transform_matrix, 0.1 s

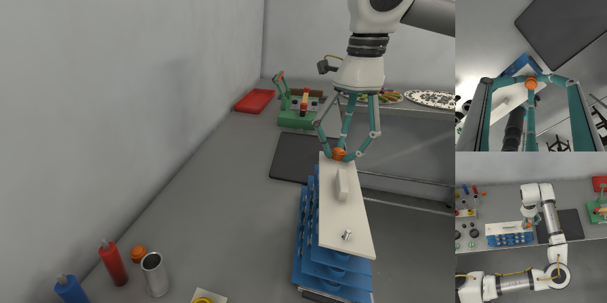R 429 -498 144, 0 0 -100, -91 -42 0, 23, tips 0 -18 198, 15 10 199, -16 9 199. Base. Camera 474 -6 414, 35 -78 -52, -92 -40 -2
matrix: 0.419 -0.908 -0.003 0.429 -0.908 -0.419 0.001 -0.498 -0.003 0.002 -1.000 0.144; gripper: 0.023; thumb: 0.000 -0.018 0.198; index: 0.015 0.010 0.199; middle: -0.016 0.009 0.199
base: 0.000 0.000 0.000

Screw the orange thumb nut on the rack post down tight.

matrix: -0.187 -0.982 -0.001 0.429 -0.982 0.187 -0.005 -0.498 0.005 0.001 -1.000 0.145; gripper: 0.009; thumb: 0.000 0.002 0.192; index: -0.010 -0.006 0.187; middle: 0.009 -0.006 0.188
